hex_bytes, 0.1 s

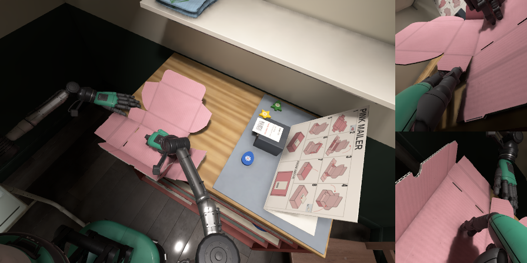R -113 776 356, 7 99 16, -85 -3 53, 96, tips 15 -12 123, 24 106 124, 7 107 125, -10 40 66, -21 39 60. L -321 816 565, 34 93 9, -94 34 8, 30, tips 56 -104 75, 26 -143 97, 4 -153 102, -18 -145 97, -40 -123 85. Base. Camera 1640, 5 87 50, 100 -6 0

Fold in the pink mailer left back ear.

8008008008008008000008008008008008008008008008008008008008008008008A28007627658427D8AF8800800800800800800800800800800800800800800800800800800
